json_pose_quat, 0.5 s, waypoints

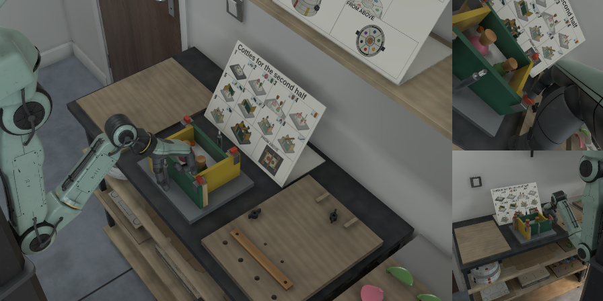R 411 -117 161, -5 -32 -94, 98 -20 1, 49, tips 20 10 148, 20 104 150, 8 53 89, -13 48 79. Camera -315 -942 1434, 51 46 -73, 67 -75 0
{"arm": {"position": [0.411, -0.117, 0.161], "rotation": [0.110, 0.764, 0.624, -0.124], "gripper": 0.049, "thumb": [0.020, 0.010, 0.148], "index": [0.020, 0.104, 0.150], "middle": [0.008, 0.053, 0.089], "ring": [-0.013, 0.048, 0.079]}}

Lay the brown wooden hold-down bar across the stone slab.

{"arm": {"position": [0.406, -0.250, 0.162], "rotation": [0.135, 0.753, 0.625, -0.157], "gripper": 0.025, "thumb": [0.022, 0.027, 0.128], "index": [0.022, 0.087, 0.130], "ring": [-0.013, 0.049, 0.079]}}
